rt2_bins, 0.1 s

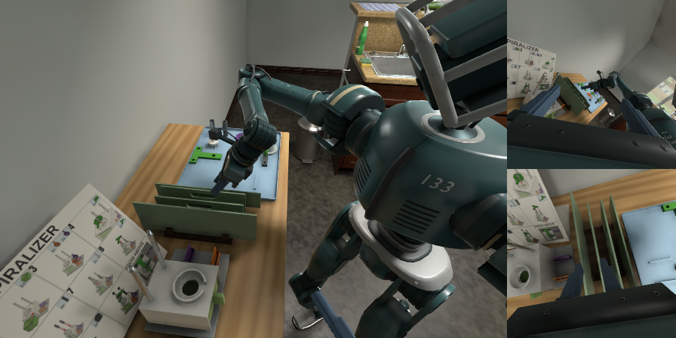R 391 -297 208, 46 -29 -84, -55 -84 -1, 31. L 483 134 423, -7 -99 -10, -91 2 42, 110. Base. Camera 537 190 715, -35 -66 -66, -89 46 1

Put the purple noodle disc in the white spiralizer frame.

0 119 108 129 130 129 127 182 128 128 128 128 128 128 0 128 128 128
